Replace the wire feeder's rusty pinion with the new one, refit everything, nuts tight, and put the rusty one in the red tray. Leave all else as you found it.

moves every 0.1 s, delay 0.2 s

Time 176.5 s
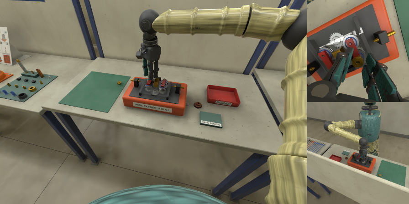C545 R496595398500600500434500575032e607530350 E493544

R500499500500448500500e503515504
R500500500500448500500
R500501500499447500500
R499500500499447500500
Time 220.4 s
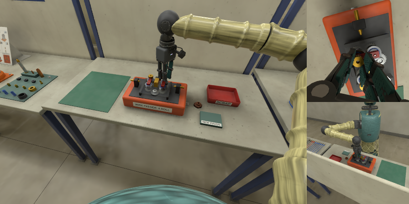C545 R514595394500600500432500427021e625546346 E493544

R500500500500551500500
R500500500500552500500
R500500500500553500500e500491497
R500500500500554500500
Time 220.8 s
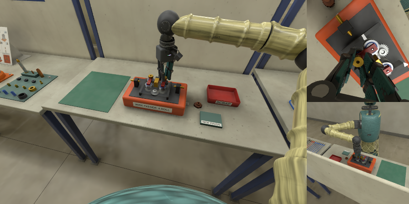C545 R514595394500600500405500469021e625544346 E493544

R500500500500554500500
R500500500500553500500e499492498
R500500500500553500500
R500500500500553500500
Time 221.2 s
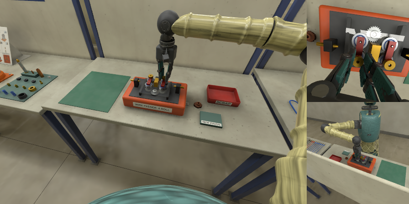C545 R514595394500600500412500547021e624539344 E493544

R500500500500553500500
R500500500500553500500
R501500500500553500500e498490497
R501500500500553500500
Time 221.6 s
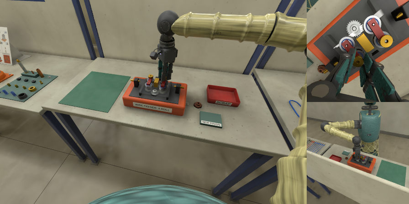C545 R514595394500600500471500596021e624535343 E493544

R501500500500553500500
R500500500500553500500
R500499500500553500500e497488496
R500499500500553500500
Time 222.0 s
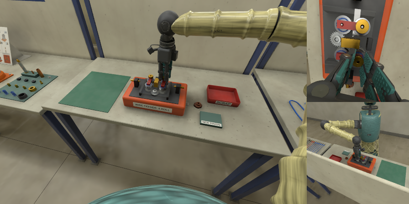C545 R514595394500600500548500588021e623530342 E493544

R500499500500553500500
R500499500500553500500
R500499500500553500500e496487495
R501499500500554500500
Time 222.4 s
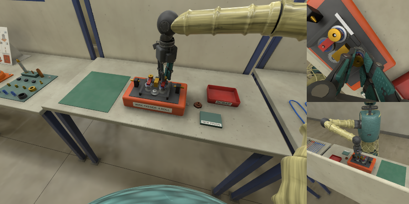C545 R514595394500600500596500527021e621524340 E493544

R501499500500554500500
R500499500500553500500
R500499500500553500500e493483494
R500499500500553500500
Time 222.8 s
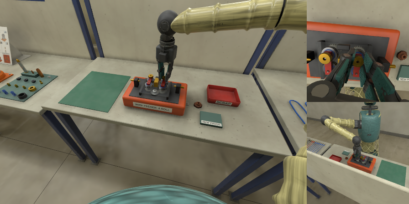C545 R514595394500600500586500450021e619517337 E493544

R500499500500553500500
R500499500500541500500
R500499500500522499511
R500499500500495499500e502504502
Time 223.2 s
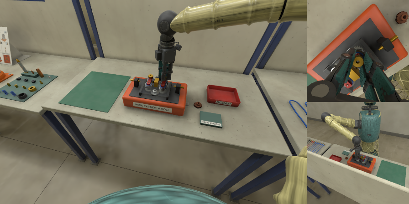C545 R514595394499600500525500403021e615509334 E493544

R500499500500467500500
R501500500500451500500
R500500500500447500500
R499500499500447500500
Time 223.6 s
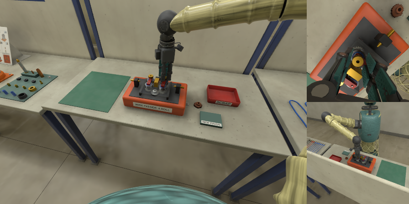C545 R514595394500600500537500407032e617512335 E493544

R499500499500447500500e507519507
R500500500500447500500
R500500500500447500500
R499500500500447500500
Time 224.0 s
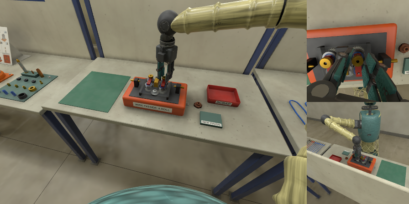C545 R514595394500600500588500453032e619518337 E493544

R499500500500447500500e505516506
R500500500500447500500
R500501500500447500500
R499500499500447500500
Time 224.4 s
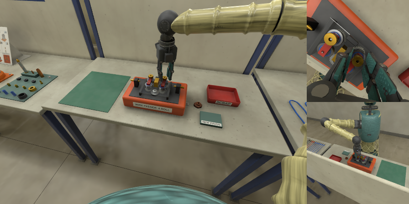C545 R514595394500600500595500530032e621524340 E493544

R499500499500447500500e503515505
R500499500500447500500
R500500500500447500500
R499500500500447500500
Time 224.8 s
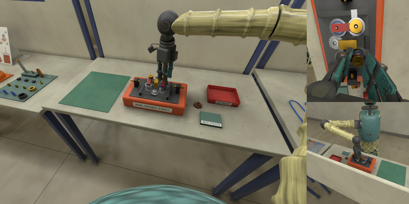C545 R514595394500600500545500589032e623530342 E493544

R499500499500447500500e502514504
R500500500500447500500
R501501500500447500500
R499500500501447500500
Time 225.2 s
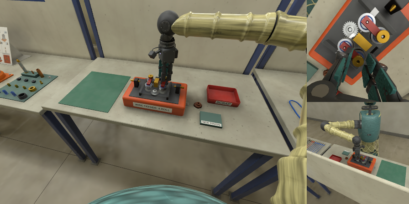C545 R514595394500600500468500595032e624535343 E493544

R499500499501447500500e501510503
R499499500500447499500
R500500500500447499500e500512504
R499500500500447500500
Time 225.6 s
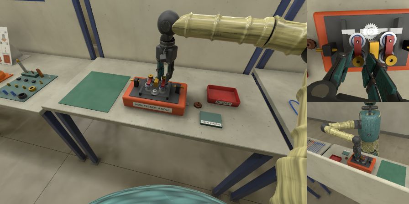C545 R514595394499600500410499544032e625540344 E493544

R500500500500448500500
R500500500500449500500
R499500499500455499483
R499500500500471499500e501507502
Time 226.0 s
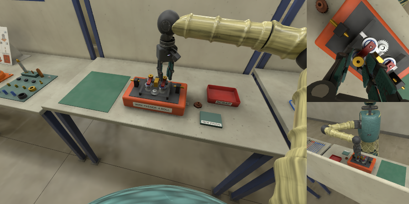C545 R514595394499600500406500467032e625544346 E493544

R499500500500487500500
R500500500500496500500
R500500500500499500500
hold
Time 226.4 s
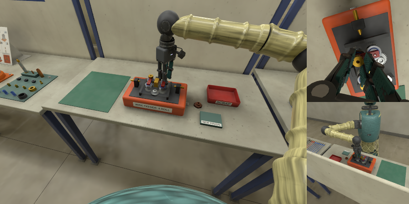C545 R514595394500600500430500428022e625547347 E493544

R500500500500500500490
hold
hold
R500500500500521500500
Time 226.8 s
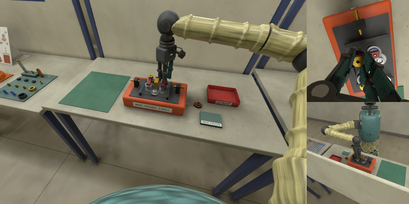C545 R514595394500600500431500427021e625547347 E493544

R500500500500543500500
R500500500500552500500
R500500500500553500500e501492497
R500500500500553500500
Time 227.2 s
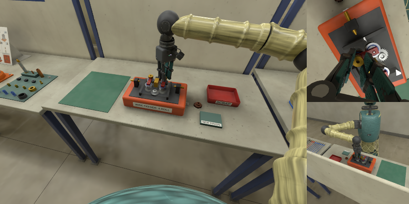C545 R514595394500600500408500460021e625544346 E493544

R500500500500553500500
R500500500500553500500e500491497
R500500500500553500500
R500500500500553500500
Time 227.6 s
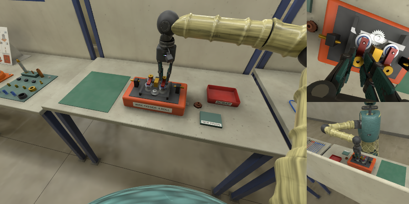C545 R514595394500600500404500528021e624541345 E493544

R500500500500553500500
R500500500500553500500e500491497
R500500500500553500500
R501500500500553500500
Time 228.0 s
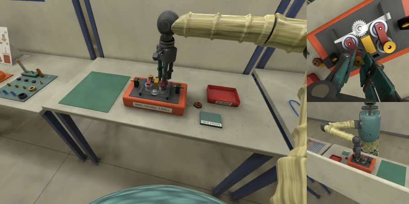C545 R514595394500600500453500588021e624536344 E493544

R500500500500553500500
R500499500500553500500e498489496
R500499500500553500500
R500499500500553500500
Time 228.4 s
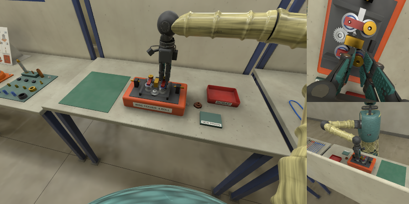C545 R514595394500600500530500595021e623531342 E493544

R500499500500553500500
R500499500500554500500e496487496
R500499500500553500500
R500499500500553500500
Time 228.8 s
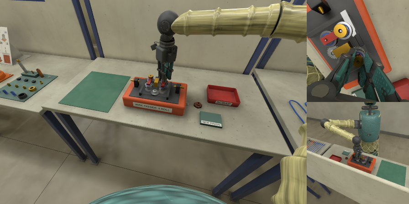C545 R514595394499600500589500546021e622526340 E493544

R500499500500553500500
R500499500500553500500e495486495
R500499500500553500500
R500499500500553500500
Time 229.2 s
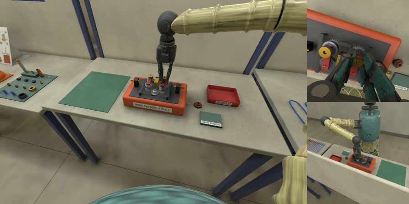C545 R514595394499600500595501468021e620519338 E493544

R500499500500553499500
R500499500500553499500e491482493
R500499500500541500500
R501499500500523500511
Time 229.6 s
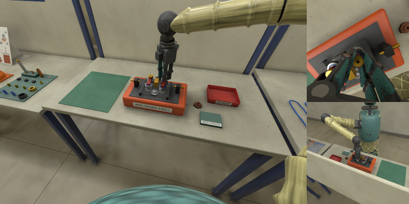C545 R514595394499600500544500410021e617512335 E493544

R500499500500495500500
R500499500500467499500
R500500500500452499500
R500500500500448500500e510520508
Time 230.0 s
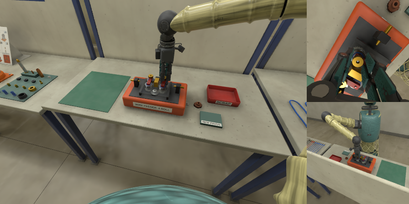C545 R514595394499600500512500401033e615509334 E493544

R500500499500447500500
R500500500500447500500
R499500500500447500500
R499500499500447500500e505518506
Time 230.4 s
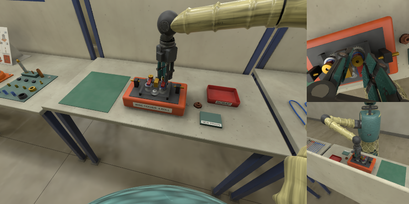C545 R514595394500600500577500436032e619517337 E493544

R499500500500447500500
R500500500500447500500
R500500500500447500500
R500500499500447499500e504516506
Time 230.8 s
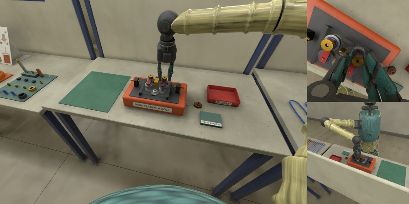C545 R514595394500600500599500510032e621523339 E493544

R499500500500447500500
R499501500500447500500
R500500500500447500500
R500499499500447500500
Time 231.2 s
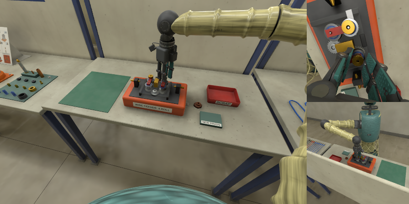C545 R514595394500600500562500578032e623530341 E493544

R500500500500447500500e502513504
R500501500500447499500
R499500500500447499500
R499500499500447500500e501513504
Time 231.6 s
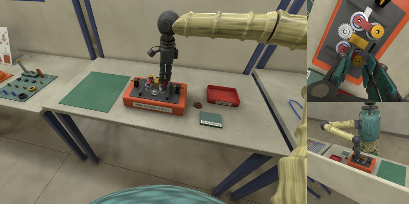C545 R514595394499600500488500599032e624535343 E493544

R499499500500447500500
R500500500500447500500
R499500500500447500500
R499500499500447500500e500512504
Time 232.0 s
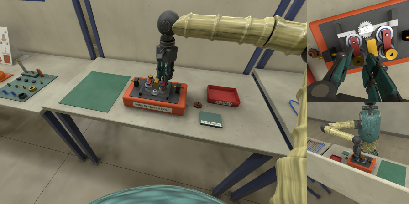C545 R514595394500600500421500561032e624540344 E493544

R500500500500447499500
R500500500500447499500
R499500500500448500500
R499500499500455500483e501510502
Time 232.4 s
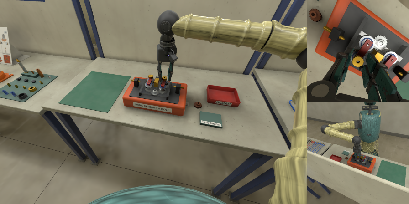C545 R514595394500600500401500486032e625544346 E493544

R500500500500471500500
R500500500500487500500
R500500500500496500500
hold
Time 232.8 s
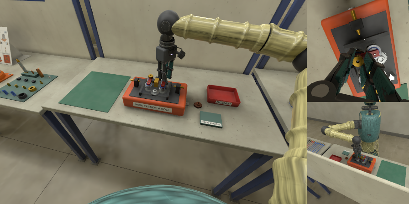C545 R514595394500600500429500430022e625547346 E493544

hold
R500500500500501500490
hold
hold
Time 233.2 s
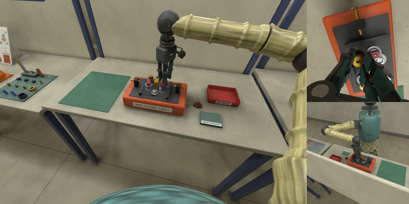C545 R514595394500600500431500427021e625547347 E493544

R500500500500521500500
R500500500500543500500
R500500500500552500500
R500500500500552500500e500493498
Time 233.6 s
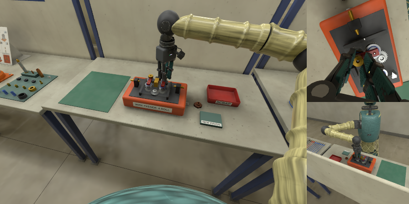C545 R514595394500600500417500444021e625546346 E493544

R500500500500552500500
R500500500500552500500
R500500500500552500500
R500500500500552500500e500491497
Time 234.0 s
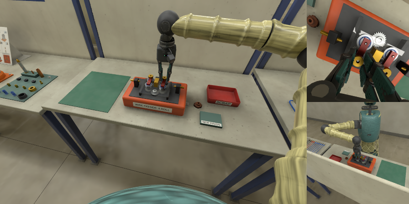C545 R514595394500600500402500518021e624543345 E493544

R500500500500552500500
R500500500500553500500
R500500500500553500500e499491497
R500500500500552500500
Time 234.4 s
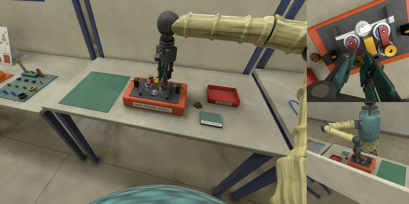C545 R514595394500600500443500582021e624538344 E493544

R500500500500552500500
R500500500500552500500
R500499500500552500500
R501499500500550500500e498490497
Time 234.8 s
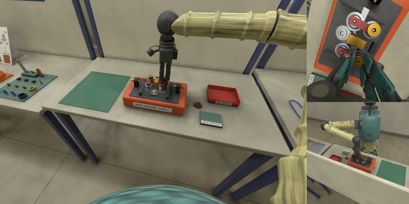C545 R514595394500600500518500598021e623533343 E493544

R501499500500543500500
R500499500500536500500
R500499500500533500500
R500499500500532500500
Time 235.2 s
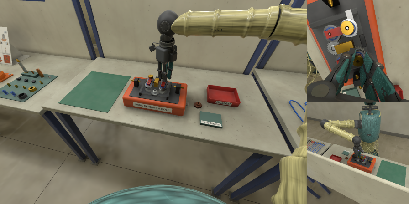C545 R514595394500600500576500565021e622529341 E493544

R500499500500531500500
R500499500500530500500e499495498
R500499500500523500500
R500500500500495500500
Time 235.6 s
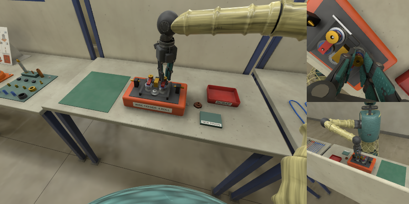C545 R514595394500600500597500523021e621524340 E493544

hold
hold
hold
hold
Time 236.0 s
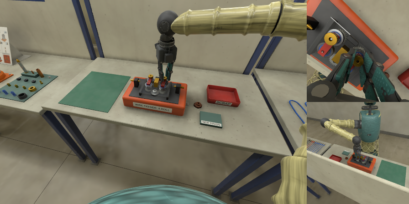C545 R514595394500600500598500522021e621525340 E493544

R500500500500500500511
R500499500
R500494500
R501488499
R513485494500503499500
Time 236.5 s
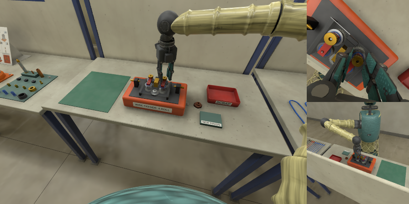C545 R514595394500600500598500522032e621525340 E493544

R527487490500507499512
R539491486500508500500
R546497484500508500500
R547502483500509500500
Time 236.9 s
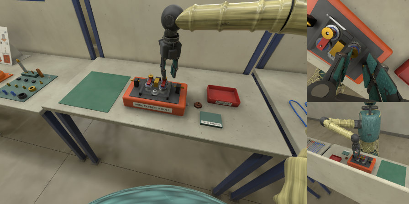C545 R520590392500600500599500517043e626523336 E493544

R546508483500509500500
R543518485500508500500
R539528487499508499500
R534535488499508499500e527525481
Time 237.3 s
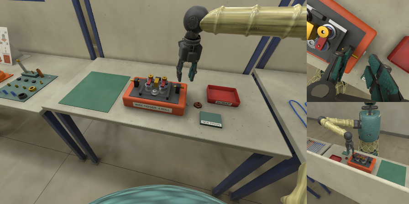C545 R540590385500600501600500504044e643527323 E493544

R529537489500509500500e524526483
R523536491500509500500e518522487
R516532494500508499500e511515492
R508524497500508499500e505510497
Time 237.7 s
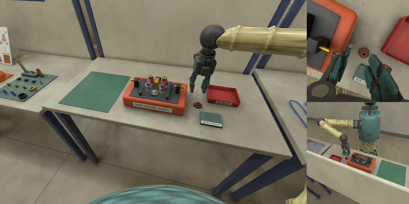C545 R555605380500600500600500492044e656537313 E493544

R503515498500508500500
R500506499500505500500
R499501500
hold
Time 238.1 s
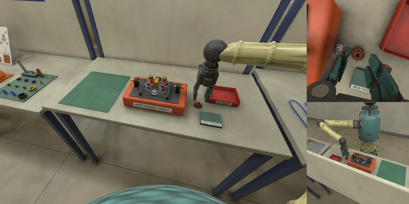C545 R560615378500600500598500479044e659542311 E493544

hold
hold
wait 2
R499499500
hold
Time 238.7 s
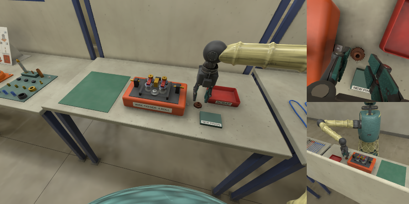C545 R560616378500600500598500478044e659542311 E493544

R499500500
R499500500
hold
R499502500500500500490
R499508499
R500514499
R500517500
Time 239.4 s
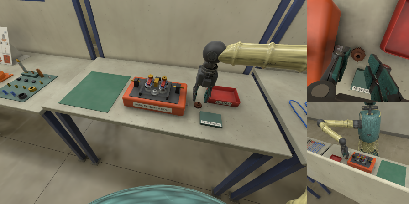C545 R560617378500600500598500478036e659542312 E493544

R500516500
R499512499
R499507499
R500503500
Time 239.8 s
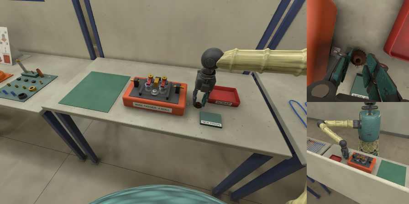C545 R560623378500600500598500478034e658544313 E493544

hold
hold
R499499500500500500476
hold
